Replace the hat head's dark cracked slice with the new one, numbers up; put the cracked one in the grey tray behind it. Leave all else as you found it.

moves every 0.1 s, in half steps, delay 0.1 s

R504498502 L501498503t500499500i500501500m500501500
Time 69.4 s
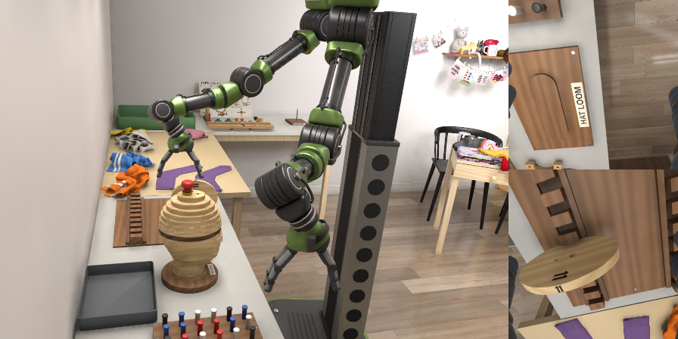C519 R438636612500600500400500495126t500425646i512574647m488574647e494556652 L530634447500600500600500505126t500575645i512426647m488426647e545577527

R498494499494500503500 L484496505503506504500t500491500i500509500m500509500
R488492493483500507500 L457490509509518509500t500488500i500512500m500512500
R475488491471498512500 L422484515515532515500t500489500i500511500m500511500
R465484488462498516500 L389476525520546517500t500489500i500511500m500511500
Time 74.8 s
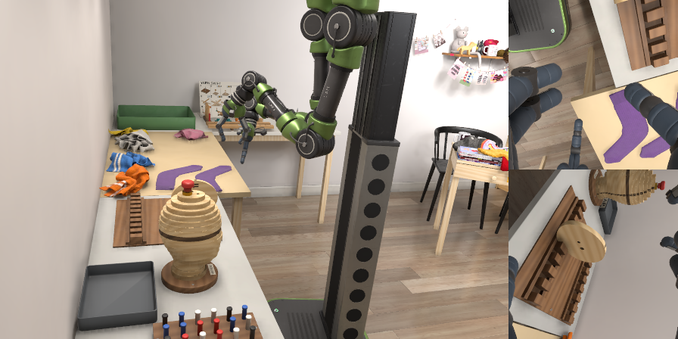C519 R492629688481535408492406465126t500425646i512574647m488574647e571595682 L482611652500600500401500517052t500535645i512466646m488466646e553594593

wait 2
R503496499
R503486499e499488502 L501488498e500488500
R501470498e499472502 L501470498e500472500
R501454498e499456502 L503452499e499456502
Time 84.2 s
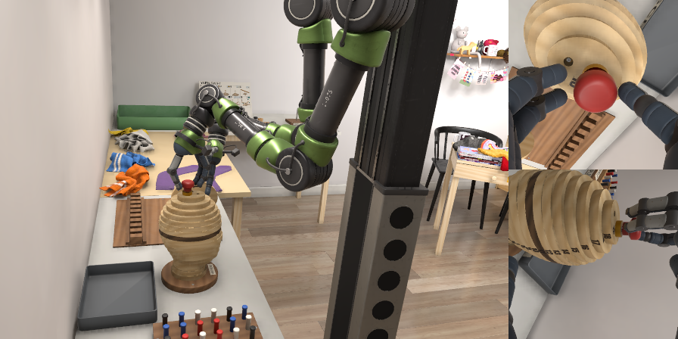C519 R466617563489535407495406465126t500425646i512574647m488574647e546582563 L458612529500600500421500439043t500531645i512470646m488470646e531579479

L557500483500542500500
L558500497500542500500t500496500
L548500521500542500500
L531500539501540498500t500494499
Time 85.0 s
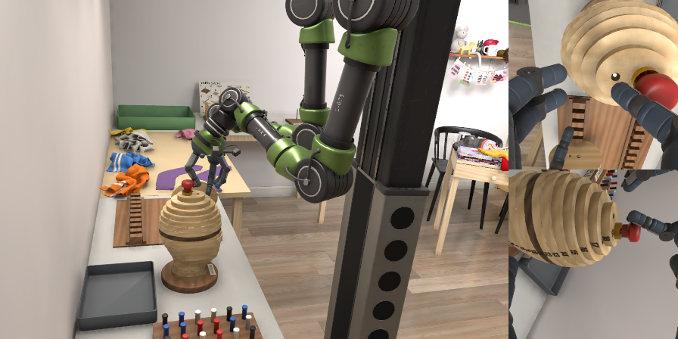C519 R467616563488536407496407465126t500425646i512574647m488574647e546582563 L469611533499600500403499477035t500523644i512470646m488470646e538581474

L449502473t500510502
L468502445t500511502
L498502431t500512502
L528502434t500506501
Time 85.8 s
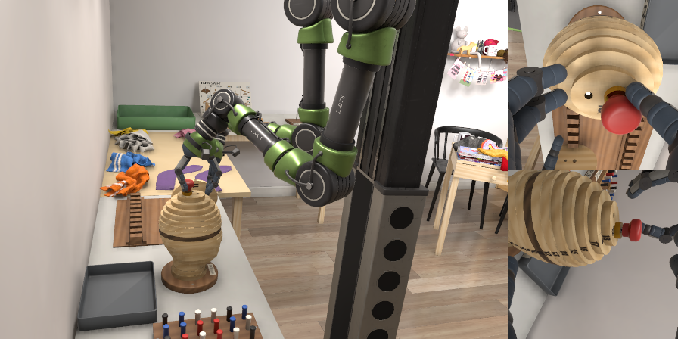C519 R467616562489536407495407465126t500425646i512574647m488574647e546582563 L467612524499600500402499478050t500537646i512470646m488470646e541582469

L501500562t500494499
L471500559
L448500538
L437502507t500508502
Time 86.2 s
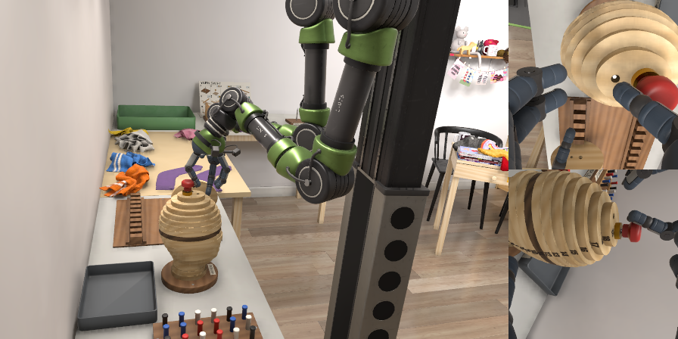C519 R467616563488536407496407465126t500425646i512574647m488574647e546582563 L469611532499600500403499478037t500524644i512470646m488470646e538581474

L447502472t500510502
L466502445t500512502
L498502431t500512502
L528504434
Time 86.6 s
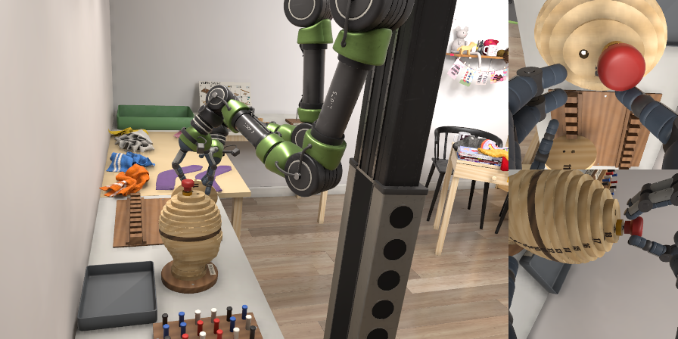C519 R466617564488535407495406465126t500425646i512574647m488574647e546582564 L459611533499600500402499479044t500531646i512470646m488470646e534581476

L549500463
L556498496t500498500
L548498530t500495499
L530498550t500493499
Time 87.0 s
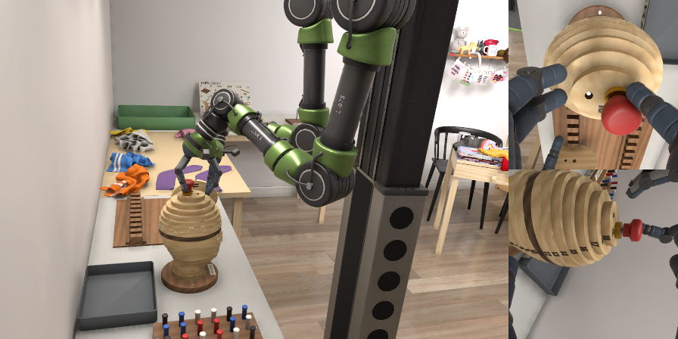C519 R467616562489536407495407465126t500425646i512574647m488574647e546582563 L466611524500600500402500478050t500538646i512470646m488470646e540582470

L501498562t500492499
L473500560
L448502538
L439502508501502498500t500507501
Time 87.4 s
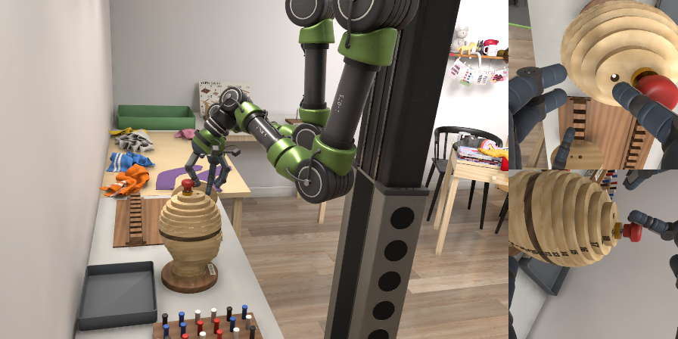C519 R467616563488536407495407465126t500425646i512574647m488574647e546582563 L469611532499600500403499478036t500524644i512470646m488470646e538581474

L447502472t500509501
L467500446t500509501
L498500431t500510502
L528502434t500505501
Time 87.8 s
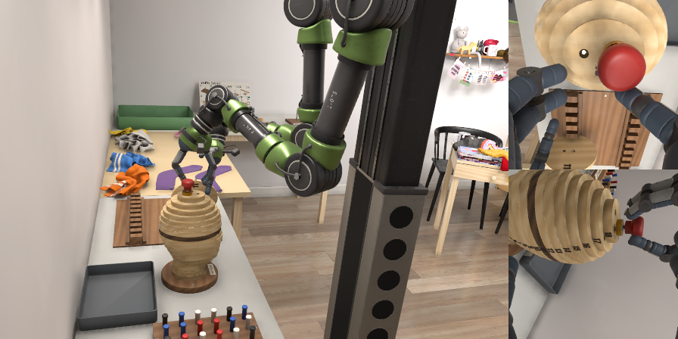C519 R466617564488535407495406465126t500425646i512574647m488574647e546582564 L459611533500600500402500479043t500531645i512470646m488470646e534581476

L550500461t500499500
L557500494t500497500
L549500528t500496500
L532500551t500495500
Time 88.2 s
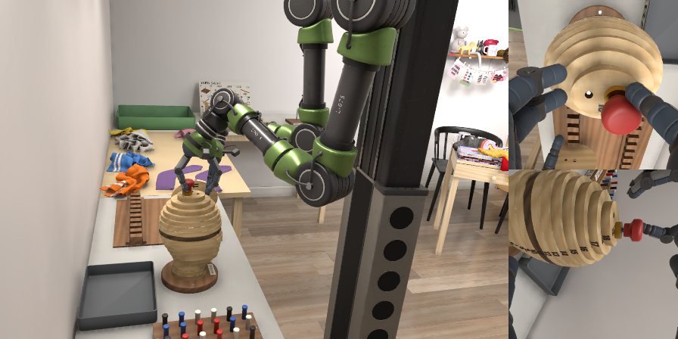C519 R467616562489536407495407465126t500425646i512574647m488574647e546582563 L466611524500600500402500478049t500537646i512470646m488470646e540582470

L501498562t500494499
L471500559t500497500
L446502537
L437502507t500507502
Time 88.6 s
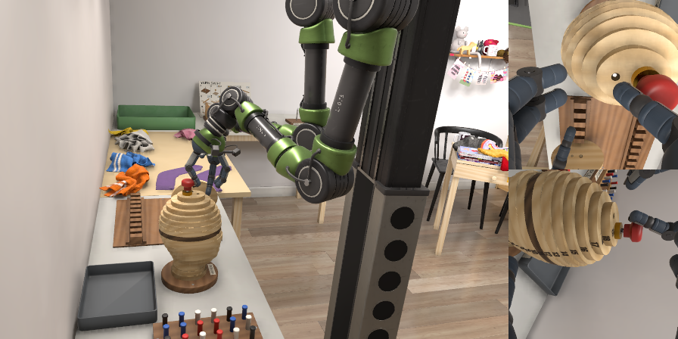C519 R467616563488536407495407465126t500425646i512574647m488574647e546582563 L469611533499600500403499478037t500524644i512470646m488470646e538581474

L447502472t500510502
L461500445t500509501
L461500420t500510501
L455498419
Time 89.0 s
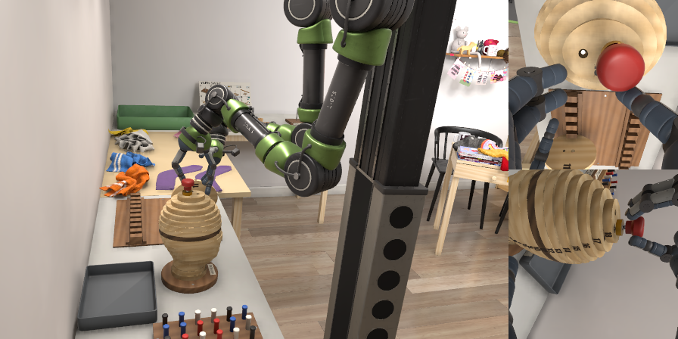C519 R466617564488535407495406465126t500425646i512574647m488574647e546582564 L459611533500600500402500479044t500531646i512470646m488470646e534580476

L458494464t500501500
L469494515t500497500
L477496551m500509499
L485498558m500514499
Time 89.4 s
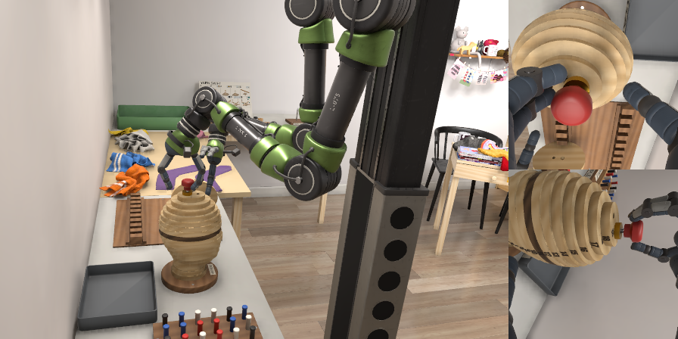C519 R467616562488536407495407465126t500425646i512574647m488574647e546582563 L453611524501600500402501479052t500534646i512470646m488459647e532580475

L507500529i500503500m500516498
L531504494i500511500m500511499
L534504479i500512499m500501500
Li500510499m500497501
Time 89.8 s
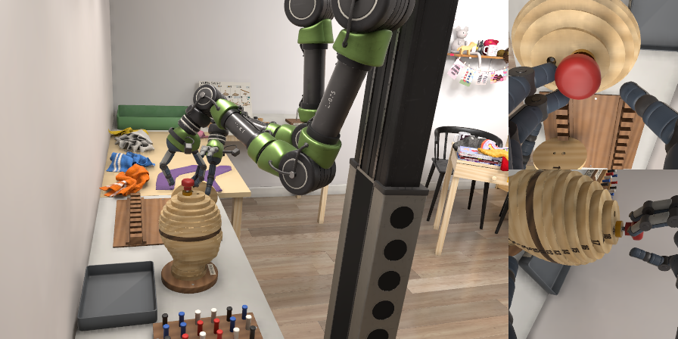C519 R466617563489535407495406465126t500425646i512574647m488574647e546582563 L454611530500600500402500479045t500532646i512465647m488474646e531580477

Li500502500
Li500499500m500497500
Li500497500
hold
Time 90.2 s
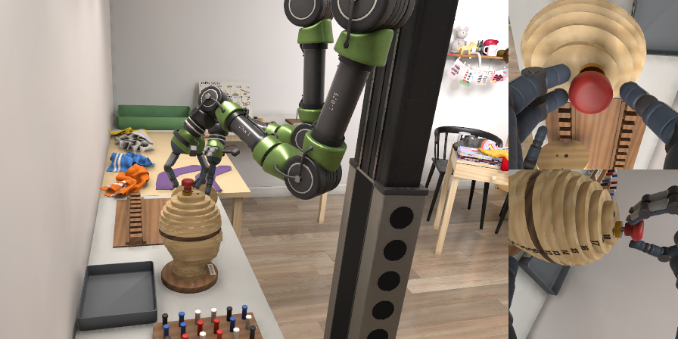C519 R466617563488535407495406465126t500425646i512574647m488574647e546582563 L456611528500600500402500478043t500532646i512472647m488471647e534580475

hold
hold
L503500499
hold
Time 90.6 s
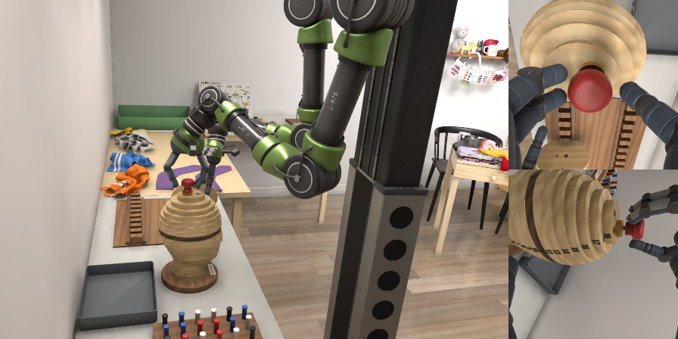C519 R466617563489535407495406465126t500425646i512574647m488574647e546582563 L456611528500600500402500478044t500532646i512470646m488470646e534580475

hold
hold
L520496517
L538494531
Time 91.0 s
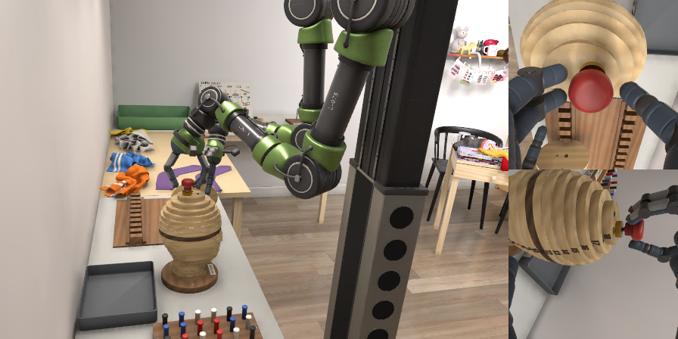C519 R466617563488535407495406465126t500425646i512574647m488574647e546582563 L456611528500600500402500478044t500532646i512470646m488470646e534580475

L538494518
L527496487
L521500466t500493499
L513500455t500489498
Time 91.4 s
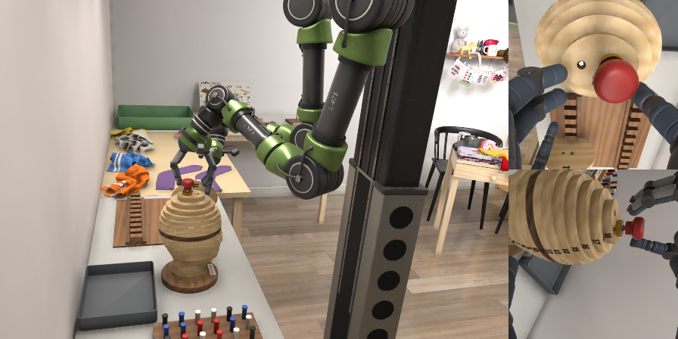C519 R466617563489535407495406465126t500425646i512574647m488574647e546582563 L460610531499600500402499479053t500540647i512470646m488470646e535581475

L479500450t500486498
L442500456t500485498
L436498489
L455498526t500501500
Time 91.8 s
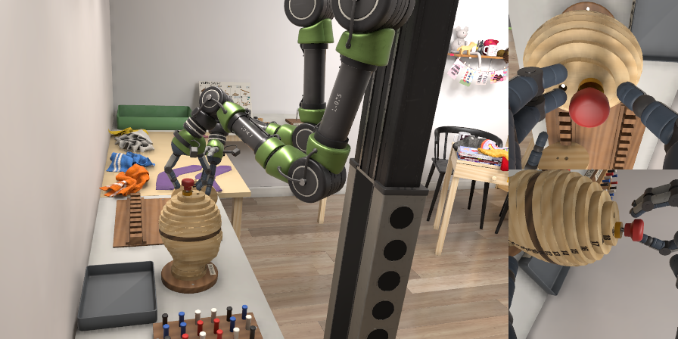C519 R467616563488535407495407465126t500425646i512574647m488574647e546582563 L455610523500600500402500479040t500527645i512470646m488469647e536581473

L473500551t500504501m500506500
L488500557m500513499
L528500546m500515499
L566500526t500501500i500512499m500508499
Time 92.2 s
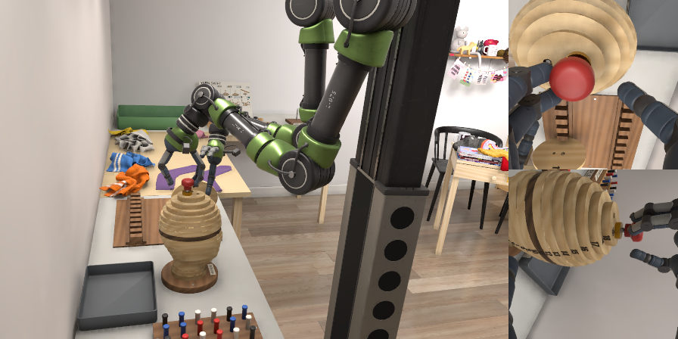C519 R467616563488535407495407465126t500425646i512574647m488574647e546582563 L452610530501600500402501479048t500530645i512460647m488468647e530579478

L570502496t500501500i500511499m500501500
L548498473i500503500m500498500
L526498459m500497500
L515500451t500493499i500498500
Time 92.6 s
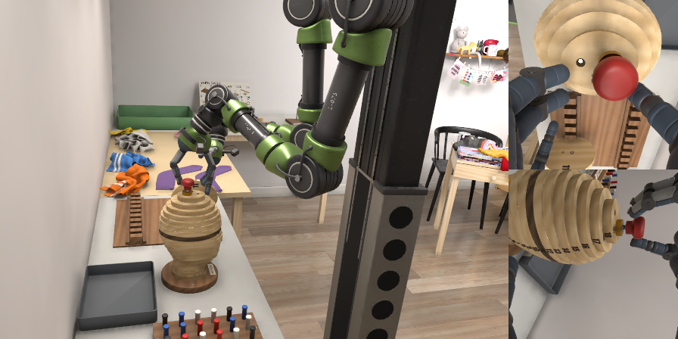C519 R466617563489535407495406465126t500425646i512574647m488574647e546582563 L460610531499600500402499479050t500539646i512472646m488472646e535581476

L479500450t500489499
L441500457t500487498i500499500
L435498490t500492499
L456500527500502500500t500499500
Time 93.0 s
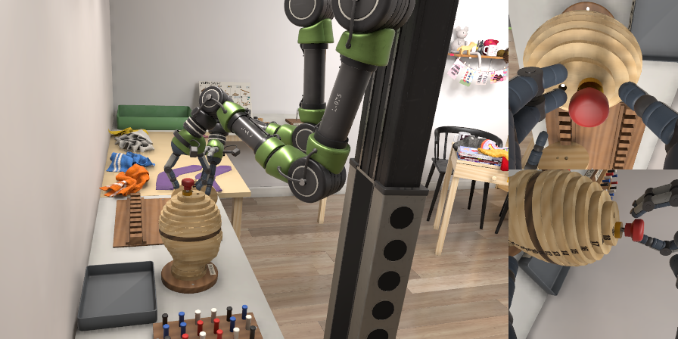C519 R467616563488535407495407465126t500425646i512574647m488574647e546582563 L455610523500600500402500478042t500529645i512471646m488469647e536581473

L477500556500514500500t500502501m500506500
L494500562499526502500m500513499
L534500543501536503500t500502500m500514499
L571502511501540503500i500511499m500506499
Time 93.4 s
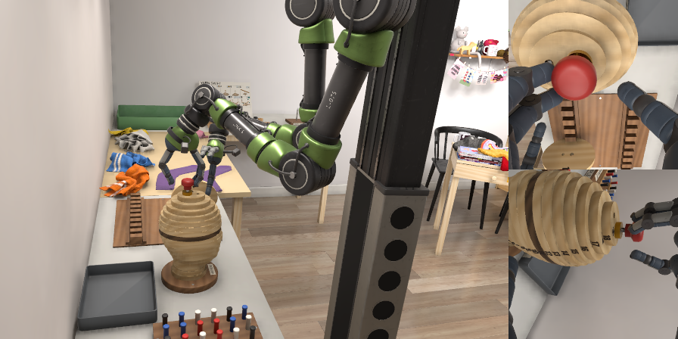C519 R467617563488535407495406465126t500425646i512574647m488574647e546582563 L452610531501600500401501489047t500530646i512462647m488469647e530579478

L570502478502542501500i500510499m500501500
L542498459502542501500i500503500m500498500
L513498450500542500500i500499500
L498502452498542499500
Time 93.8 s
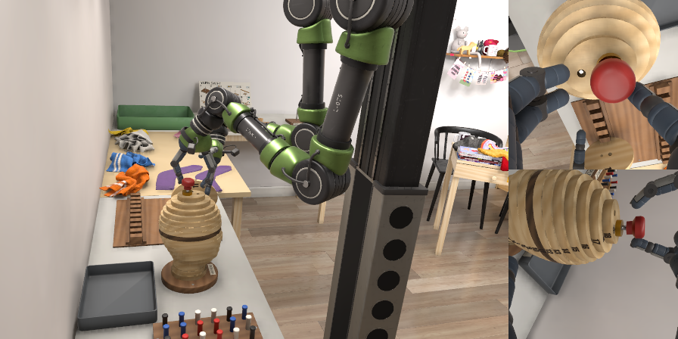C519 R466617563488535407495406465126t500425646i512574647m488574647e546582563 L461610529499600500401499515050t500539646i512472646m488472646e538582471

L483506484499538497500t500489499
L473506517501530498500t500488499
L476504528501520498500t500488499
L488502518t500492499
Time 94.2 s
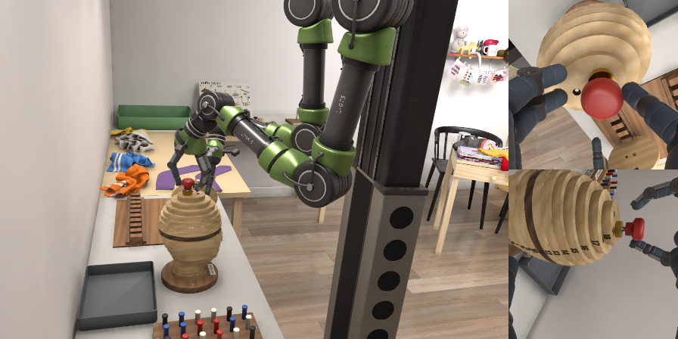C519 R466617563488536407495407465126t500425646i512574647m488574647e546582563 L457611527500600500407500536043t500531645i512470646m488471646e539582469

Lt500499500
Lt500503500
Lt500505500
hold
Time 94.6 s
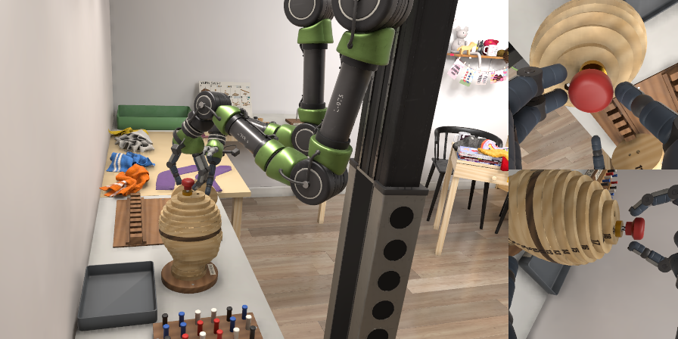C519 R466617563488535407495406465126t500425646i512574647m488574647e546582563 L456611528500600500408500538040t500528645i512470646m488471646e537582471

Lt500502500
hold
hold
hold
L502498496t500493500i500508500m500508500
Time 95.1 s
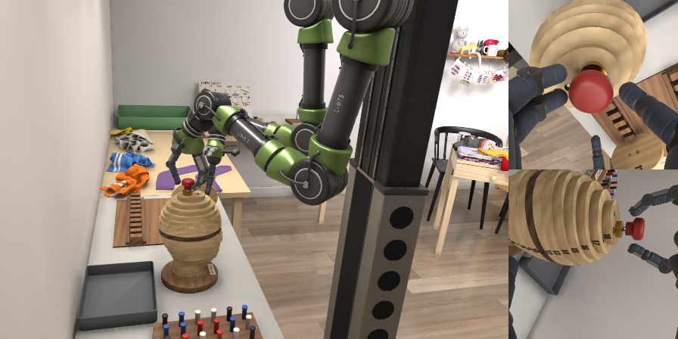C519 R466617563488535407495406465126t500425646i512574647m488574647e546582563 L456611528500600500408500538043t500531645i512470646m488471646e537582471

Lt500489500i500511500m500511500
Lt500489500i500511500m500511500
Lt500498500i500501500m500501500
Lt500490496i500507497m500508497
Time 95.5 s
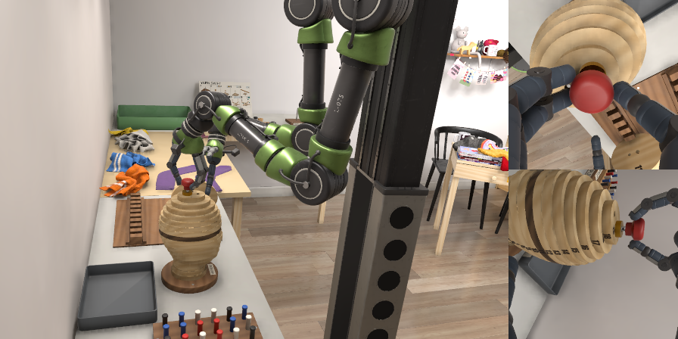C519 R466617563488535407495406465126t500425646i512574647m488574647e546582563 L456611528500600500408500538029t500524646i512478647m488477647e537582470

L503500499t500480491i500514494m500516494
Lt500483493i500513496m500514495
Lt500482494i500514496m500516495
Lt500483494
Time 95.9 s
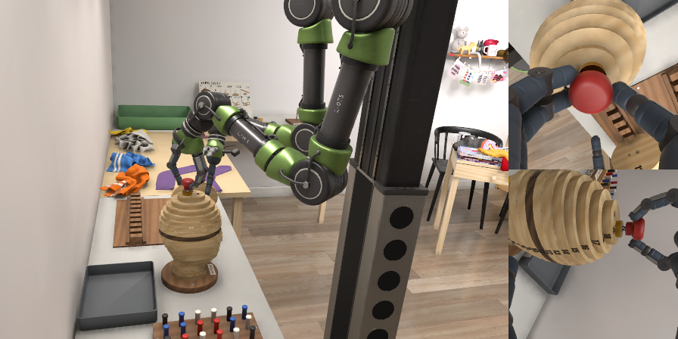C519 R466617563489535407495406465126t500425646i512574647m488574647e546582563 L456611528500600500408500538027t500522644i512478646m488478646e537582470

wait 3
L503496499
L503492499
L503490499
Lt500480492i500516495m500518494
Lt500477491i500518494m500520493
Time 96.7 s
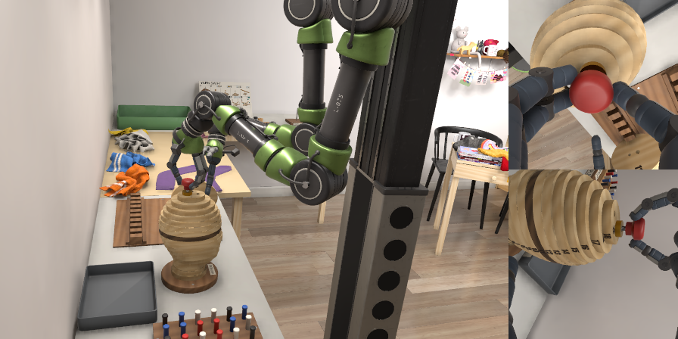C519 R466617563489535407495406465126t500425646i512574647m488574647e546582563 L456611528501600500408501538027t500522644i512479646m488478646e537582470

Lt500475489i500520493m500522492
Lt500480493i500515495m500518494
Lt500483494i500513496m500516495
hold
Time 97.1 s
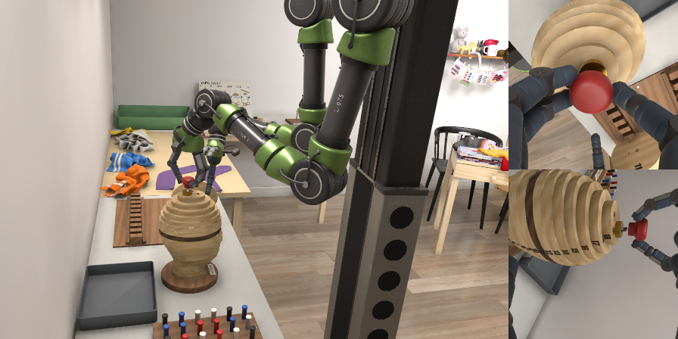C519 R466617563488535407495406465126t500425646i512574647m488574647e546582563 L456610528500600500408500538026t500522644i512479646m488478646e537582471

hold
L504488497
L507480495499498502500
L524478476499490502500
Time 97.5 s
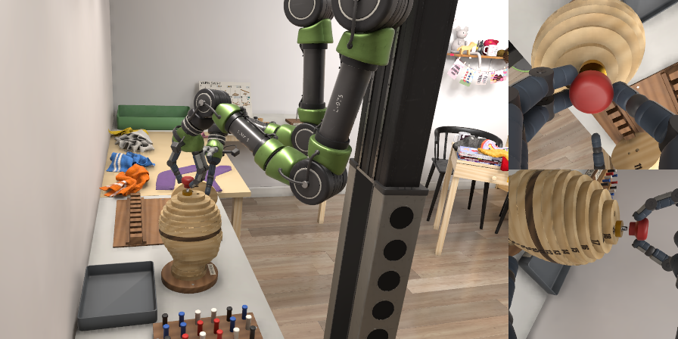C519 R466617563489535407495406465126t500425646i512574647m488574647e546582563 L456609528500600500408500538027t500522644i512479646m488478646e536582471

L545484458500478500500
L568498448500464500500
L583510451499454502500
L591518453497450501500t500481493i500514495m500517494
